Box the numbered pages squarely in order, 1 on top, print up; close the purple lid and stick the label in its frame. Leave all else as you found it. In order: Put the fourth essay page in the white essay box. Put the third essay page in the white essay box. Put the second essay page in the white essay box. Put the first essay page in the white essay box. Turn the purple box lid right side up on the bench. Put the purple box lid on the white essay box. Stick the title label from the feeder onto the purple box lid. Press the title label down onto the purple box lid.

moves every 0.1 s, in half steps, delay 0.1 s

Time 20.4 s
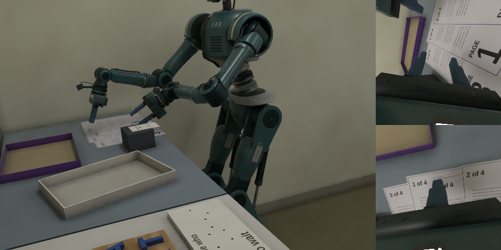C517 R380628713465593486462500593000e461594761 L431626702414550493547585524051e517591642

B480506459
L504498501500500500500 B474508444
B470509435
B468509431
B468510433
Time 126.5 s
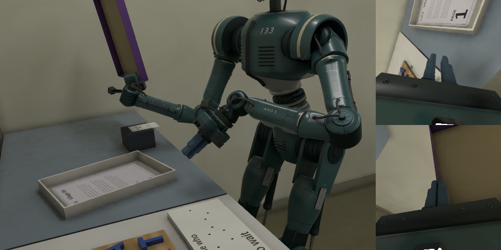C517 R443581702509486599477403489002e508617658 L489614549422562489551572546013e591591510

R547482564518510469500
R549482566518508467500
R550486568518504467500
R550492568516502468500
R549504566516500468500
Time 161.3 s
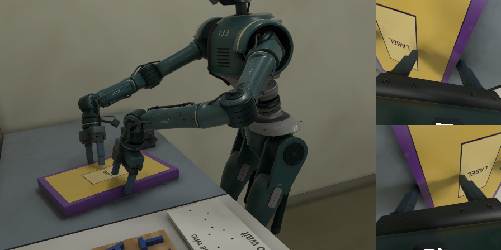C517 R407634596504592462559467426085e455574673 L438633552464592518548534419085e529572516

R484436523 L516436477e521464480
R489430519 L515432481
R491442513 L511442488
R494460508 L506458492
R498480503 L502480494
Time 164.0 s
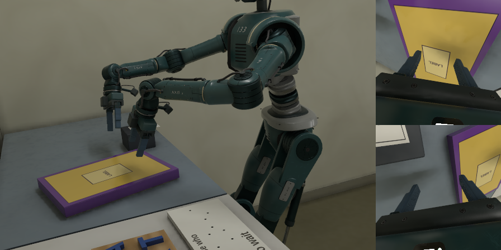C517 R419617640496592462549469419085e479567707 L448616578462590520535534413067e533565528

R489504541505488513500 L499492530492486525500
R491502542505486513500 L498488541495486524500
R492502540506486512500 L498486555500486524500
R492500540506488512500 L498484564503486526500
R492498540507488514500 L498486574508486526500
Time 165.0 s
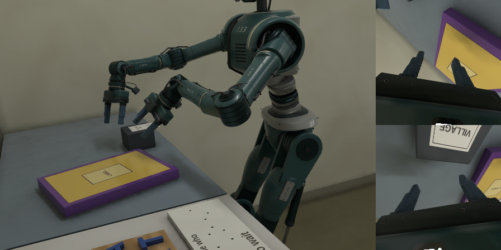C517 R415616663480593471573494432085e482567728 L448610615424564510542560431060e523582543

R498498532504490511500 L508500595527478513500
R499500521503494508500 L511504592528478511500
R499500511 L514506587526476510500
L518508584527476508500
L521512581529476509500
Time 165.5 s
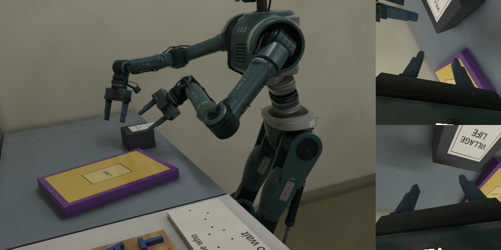C517 R414616668476593471577500436085e483568733 L451611637417555508546577455060e518594560

L526516581528478511500
L531518579527478513500
L534518576527478513500e517538581
L540518574526480515500e521532577
L543518572525482517500
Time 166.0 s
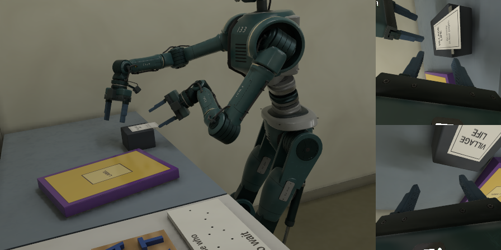C517 R414616668476593471577500436085e483568733 L459615658410544503544589487060e520607582

L545518568526486519500
L540516561524488520500
L516518541518492518500
L489520519513496511500
L463520498506500505500
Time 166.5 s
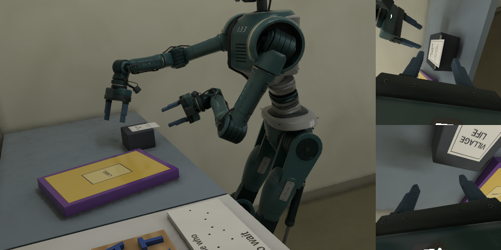C517 R414616668476593471577500436085e483567733 L467619673404529500529595510060e528613598

L451518486
L451512481
L459506483
L470504488
L482502491
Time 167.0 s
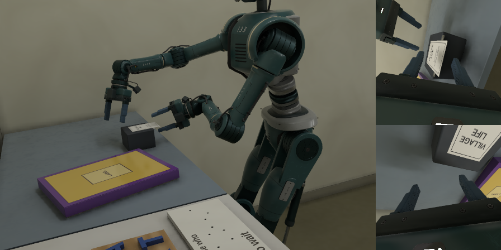C517 R414616668476593471577500436085e483567733 L456623669404528500528595512060e526612596

hold
L498500499
hold
hold
L501498503500500500460
L502498505500500500460
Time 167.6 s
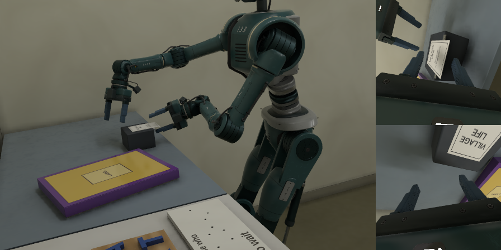C517 R414616668476593471577500436085e483567733 L454623669404528501528595512060e525611595

L502498505500500500460
L502500501500500500460
L500500500500500500461
hold
L500500500
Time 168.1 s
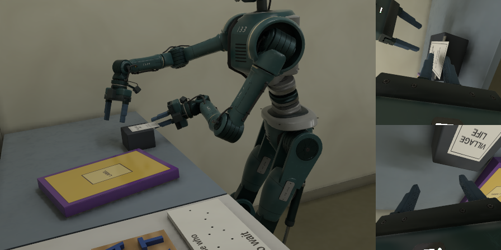C517 R414616668476593471577500436085e483567733 L454623670404528501528595512012e525611596

hold
hold
hold
L500494500e492496498
L500486500
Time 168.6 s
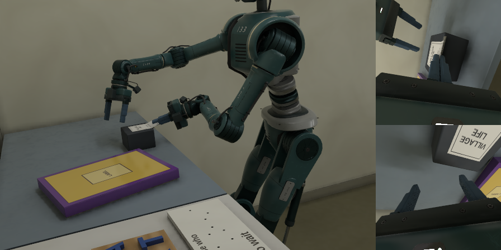C517 R414616668476593471577500436085e483567733 L454622670404528501528595511000e525611596

L502474501501500498500
L502460501503500495500
L502444501505500489500
L498434499506500483500
L498430495509500477500
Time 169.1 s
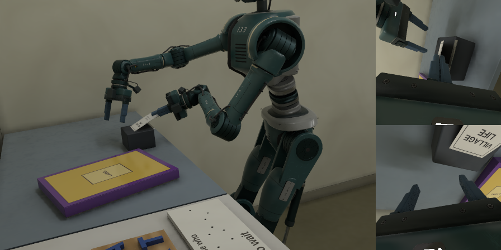C517 R414616668476593471577500436085e483568733 L455612669406534501534593514000e522610596

L496434485509498476500
L491446469509496480500e479482497
L484462455507496486500
L478478434504494491500
L475492422503492495500
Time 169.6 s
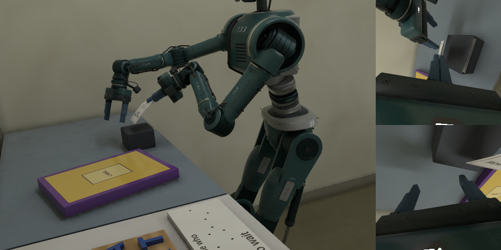C517 R414616668476593471577500436085e483567733 L452598662413550503549585521000e517606597

L472500416501490498500
L471502413501490498500
L472502411501490498500
L472502411500490500500
L472502411500490500500
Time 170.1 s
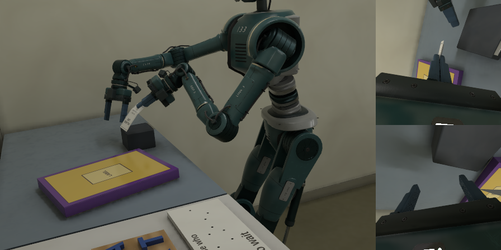C517 R414616668476593471577500436085e483567733 L444598637415552495549583526000e520605580

L472504411501490498500
L469502412501492498500
L470502410500492500500
L471502413500492500500
L473504416501492498500
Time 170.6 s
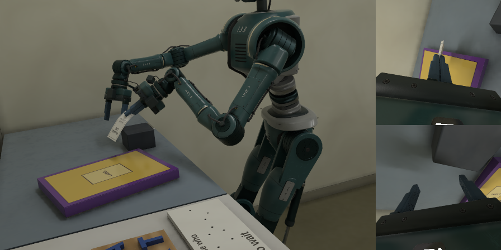C517 R414616668476593471577500436085e483567733 L436599613416553489547583531000e523603566

L475506422501494498500
L476510424500496500500
L477512432
L476514433500498500500
L477514436
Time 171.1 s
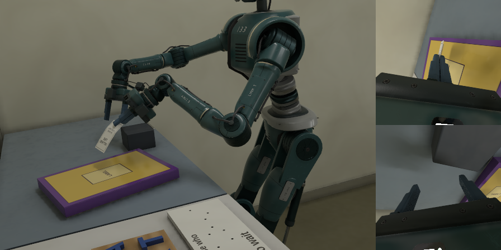C517 R414616668476593471577500436085e483567733 L430601596416553486547582532000e527601558

L479516437
L479516437
L480514440
L482512445
L485510453
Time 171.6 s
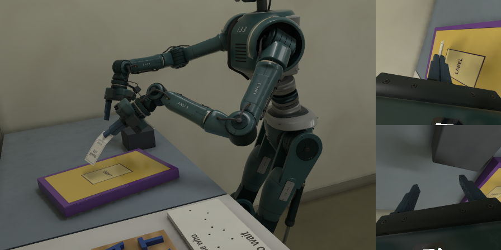C517 R414616668476593471577500436085e483567733 L423606578417553486547582533000e532597549

L490508466
L492504479
L496502489
hold
L500500500
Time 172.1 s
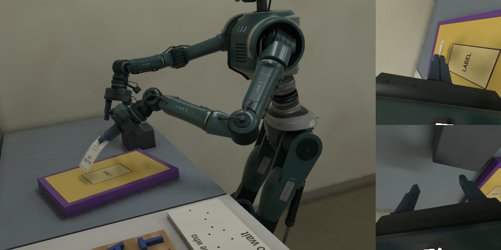C517 R414616668476593471577500436085e483567733 L422607572417553486547582533000e532596547

hold
L502502501
L503510504
L508518506
L511530510
L515538511
L513538511
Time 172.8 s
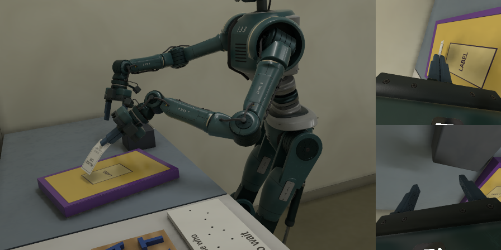C517 R414616668476593471577500436085e483567733 L423611574417553486547582533000e534598548

L510532507
L508528506501500498500
L512530508
L515532511502500496500
L516534512502500496500
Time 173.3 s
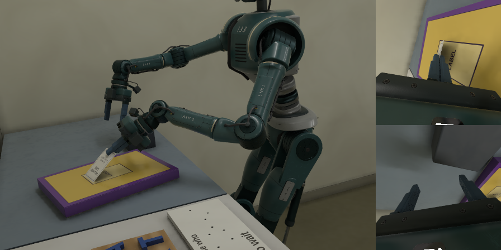C517 R414616668476593471577500436085e483567733 L427620576417554486548581533000e538602549

L515536511504500497500
L512536508504500497500
L508530506502500496500
L505520504
L501510503
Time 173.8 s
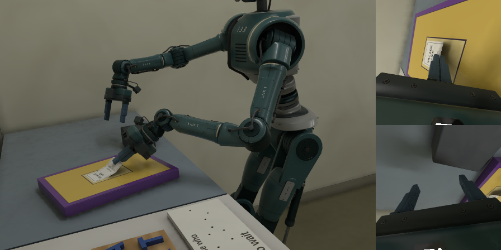C517 R414616668476593471577500436085e483567733 L430628578419557487550579535000e541604550

L500504500
hold
hold
L500500500500500500513
hold
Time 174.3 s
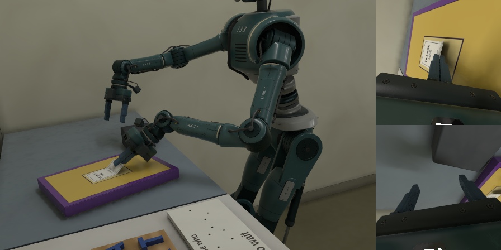C517 R414616668476593471577500436085e483567733 L430630579419557487550579535000e541604551

hold
hold
hold
hold
L504496502
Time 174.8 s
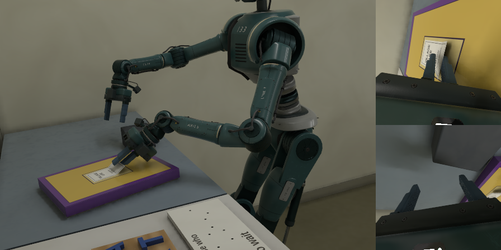C517 R414616668476593471577500436085e483567733 L430630579419557487550579535013e541604551

L509492504
L517482510
L520474514501500498500e503492488
L515468511503500495500
L503468504506500492500
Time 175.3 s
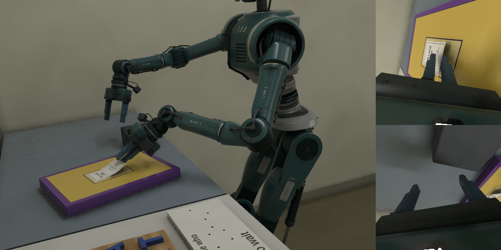C517 R414616668476593471577500436085e483567733 L434624581420558488551578536013e541603549

L485478495511500485500
L469488485515500478500
L458498480517500473500
L453502478520502472500
L451504477519502474500
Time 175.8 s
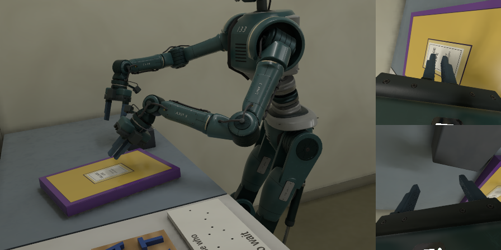C517 R414616668476593471577500436085e483567733 L425622577433574497565561545013e530596549

L450506474516500476500
L449516471510500483500
L452522470507500490500
L459528474
L470528479
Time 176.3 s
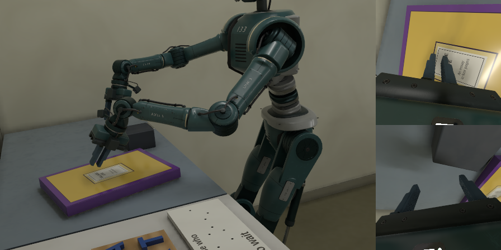C517 R414616668476593471577500436085e483567733 L414625571444583505573547549013e519590554

L484524488
L492516494
hold
hold
hold
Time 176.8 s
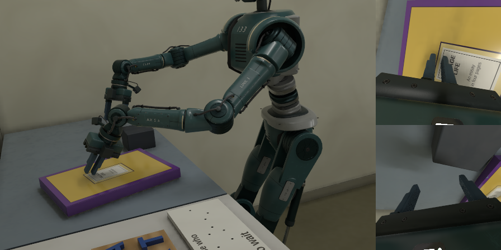C517 R414616668476593471577500436085e483567733 L410630569443582505573547549013e516590557

L503504499
L500508500
L500510500
L500510500
L500512500
L500512500
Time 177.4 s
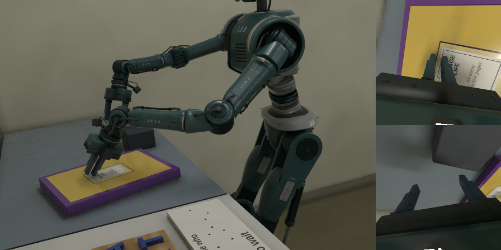C517 R414616668476593471577500436085e483567733 L410631569443582504573548549013e516590557

hold
hold
hold
hold
L503498499
L508488502
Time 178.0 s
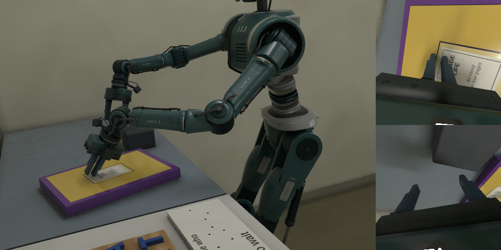C517 R414616668476593471577500436085e483567733 L410631569443582504573548549013e516590557

L530484516
L548488530
L541502526
L520514514
L504520506
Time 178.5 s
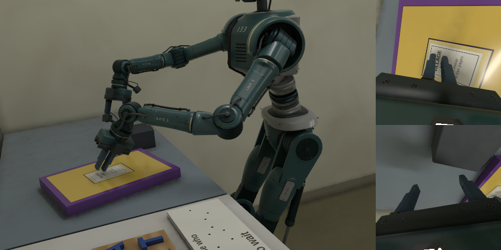C517 R415616668476593471577500436085e483567733 L418630573443582504573548549013e522593554

L501518503
hold
hold
L502498501
L507488503
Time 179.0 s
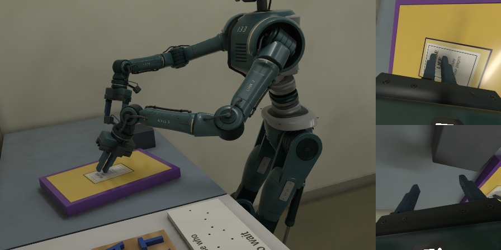C517 R414616668476593471577500436085e483567733 L419631574443582504573548549013e523594554

L527486517
L543490530
L538502527
L519514516
L506520505
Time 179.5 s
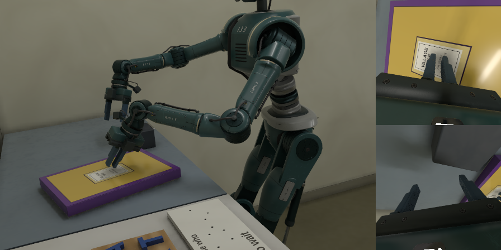C517 R414616668476593471577500436085e483567733 L426630579443582504573547549013e527596552

L502516501
L500512500
L500510500
L500500500
L500488500
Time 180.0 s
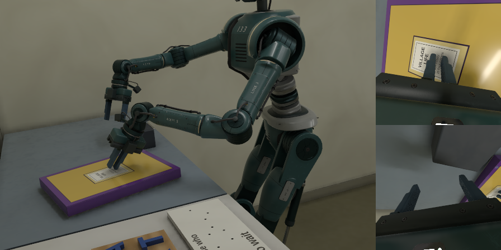C517 R414616668476593471577500436085e483567733 L426631579443582504573548549013e528597552

L500488500
hold
L501498498
hold
L500498500500500500540
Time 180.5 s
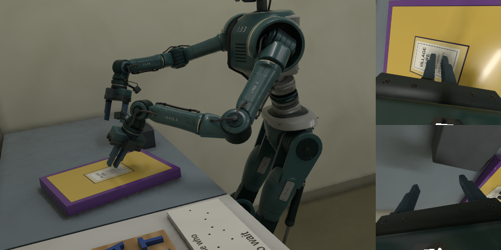C517 R414616668476593471577500436085e483567733 L427629579443582504573547549013e527596551

L501488503500500500540
L505474503500500500540
L514456502500500500540
L521442501500500500538
L537436493
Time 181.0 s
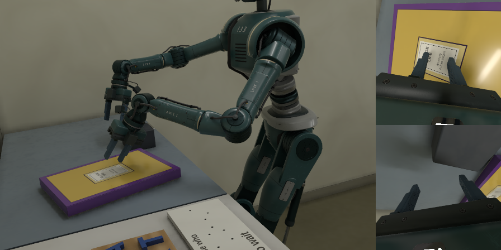C517 R414616668476593471577500436085e483567733 L429623579443582504573547549045e527595550

L552436483
L568442473
L576444466
L575450463
L569456467
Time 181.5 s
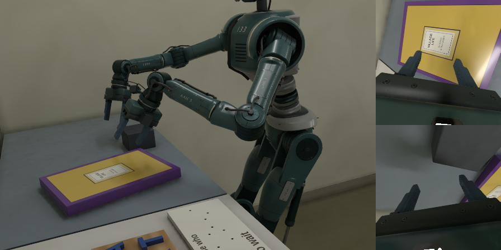C517 R414616668476593471577500436085e483567733 L445606573443582504573548550070e536591540

L551468476
L535478483
L515490492
L504498497
hold
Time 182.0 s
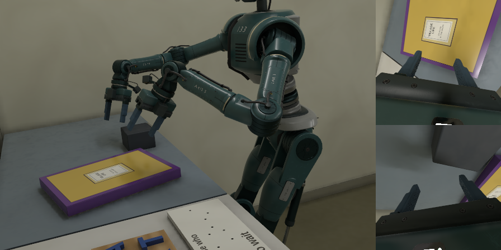C517 R414616668476593471577500436085e483567733 L455600568443582504573547550070e545586532

hold
hold
hold
hold
hold
